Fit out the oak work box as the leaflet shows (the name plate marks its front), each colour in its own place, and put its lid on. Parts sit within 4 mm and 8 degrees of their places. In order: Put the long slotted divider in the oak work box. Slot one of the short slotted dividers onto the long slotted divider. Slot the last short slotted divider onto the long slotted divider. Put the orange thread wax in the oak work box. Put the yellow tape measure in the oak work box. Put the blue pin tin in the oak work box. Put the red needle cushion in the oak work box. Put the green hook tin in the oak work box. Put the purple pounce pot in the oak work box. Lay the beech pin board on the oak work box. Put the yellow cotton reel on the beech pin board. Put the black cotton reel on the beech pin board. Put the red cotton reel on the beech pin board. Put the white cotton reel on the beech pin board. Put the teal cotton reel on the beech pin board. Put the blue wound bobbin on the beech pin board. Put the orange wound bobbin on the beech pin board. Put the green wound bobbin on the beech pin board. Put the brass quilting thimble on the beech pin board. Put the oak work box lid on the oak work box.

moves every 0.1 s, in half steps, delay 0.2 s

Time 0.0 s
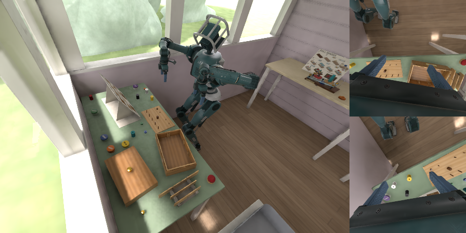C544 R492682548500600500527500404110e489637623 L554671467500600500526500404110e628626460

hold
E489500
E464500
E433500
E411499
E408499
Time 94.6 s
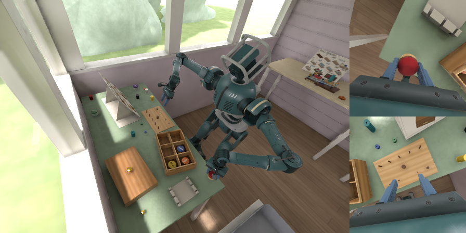C544 R494705491465593486464500593056e525648573 L575728358499600500423500564048e648662346

L443488578502492501500
L441496581502492501500
L441500581500494500500
L439502580500494500500e412500520
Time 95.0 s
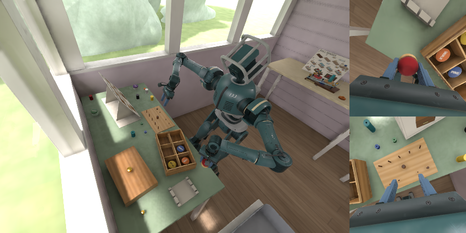C544 R494705491465593486464500593056e525648573 L562720375500600500419500559048e628661346

L439500580502492501500e412498528
L442498580502492501500e413498535
L442500580500494500500
L439500580500494500500
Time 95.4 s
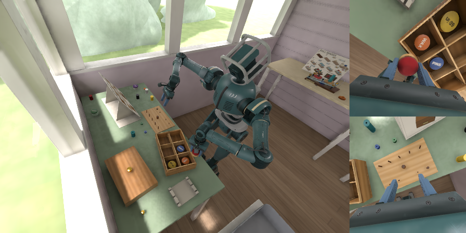C544 R494705491465593486464500593056e525648573 L550720391500600500416500555048e613661350

L439500580502494501500
L442500580501494503500
L443500578499492502500
L448500569500494500500
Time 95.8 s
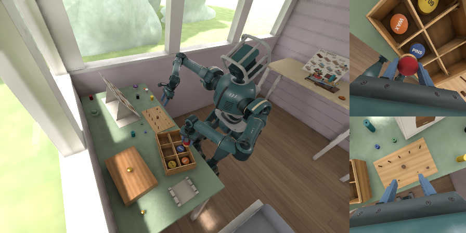C544 R494705491465593486464500593056e525648573 L537720409501600500414501551048e594662361

L456500560502496501500
L470498543501496503500
L482498527
L490500513500498500500
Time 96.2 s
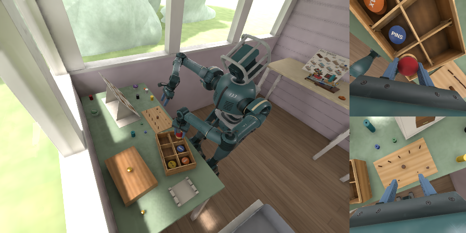C544 R494705491465593486464500593056e525648573 L524720426500600500411500546048e579662376

hold
hold
hold
hold
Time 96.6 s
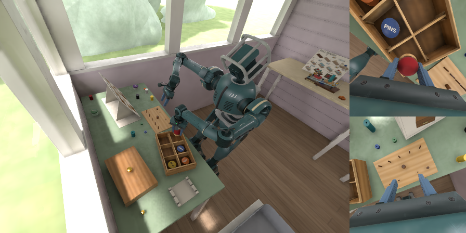C544 R494705491465593486464500593056e525648573 L523720428500600499411500545048e578662377

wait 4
L499500497
hold
L498500499
hold
hold
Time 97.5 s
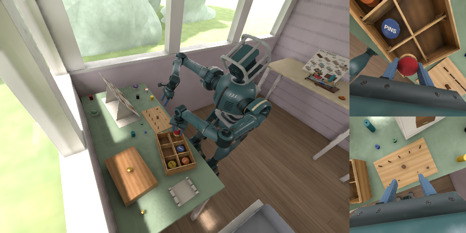C544 R494705491465593486464500593056e525648573 L522720428500600499411500545048e578663377

L500518500
L499538502
L499548502
L499550502
L500552500
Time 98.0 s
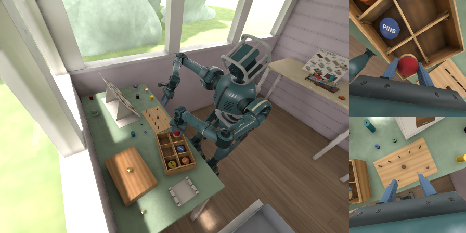C544 R494705491465593486464500593056e525648573 L522725428500600499411500545048e578666378

L498550499
L500540500
L500528500
L500512500
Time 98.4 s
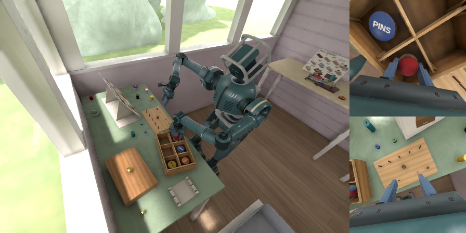C544 R494705491465593486464500593056e525648573 L522736428500600499411500545048e578670379

hold
hold
L500500500
hold
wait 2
